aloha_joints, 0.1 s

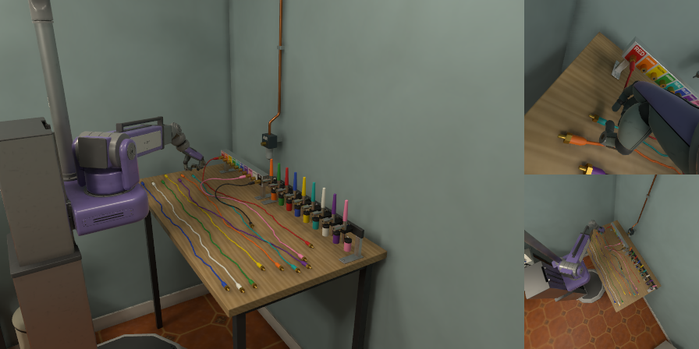R joints -48 81 83 -29 -67 68, 513 410 32, -10 2 -99, 97 -21 -10, 6, tips 17 30 104, 18 66 105, 6 36 86, -9 31 78, -18 32 70. Torso joints 693. Base. Camera -190 -1332 742, 49 79 -36, 85 -53 0
[-0.837, 1.410, 0.083, -0.506, -1.167, 1.193, 0.06, 0.017, 0.030, 0.104, 0.018, 0.066, 0.105, 0.006, 0.036, 0.086, -0.009, 0.031, 0.078, -0.018, 0.032, 0.070, 0.693, 0.000, 0.000, 0.000]

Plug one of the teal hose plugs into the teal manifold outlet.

[-0.822, 1.375, 0.074, -0.470, -1.055, 1.058, 0.06, 0.017, 0.029, 0.104, 0.017, 0.066, 0.105, 0.007, 0.036, 0.086, -0.009, 0.031, 0.077, -0.018, 0.032, 0.070, 0.693, 0.000, 0.000, 0.000]
